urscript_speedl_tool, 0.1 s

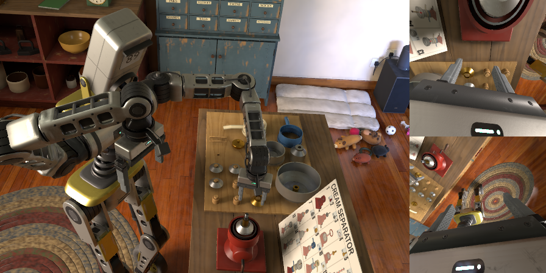R -119 706 675, 0 100 0, -58 0 -82, 110. L 210 1109 943, 0 100 0, -97 0 25, 68. Base. Camera 2036, 3 66 75, 100 -4 0

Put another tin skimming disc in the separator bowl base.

speedl(in_tool([0.000, 0.000, 0.000, 0.00, 0.00, 0.00]), a=5) # right
rq_move(0) # right
speedl(in_tool([-0.221, 0.003, 0.084, 0.00, 0.00, 0.00]), a=5) # left
rq_move(97) # left
set_base([0.000, 0.000, 0.00])
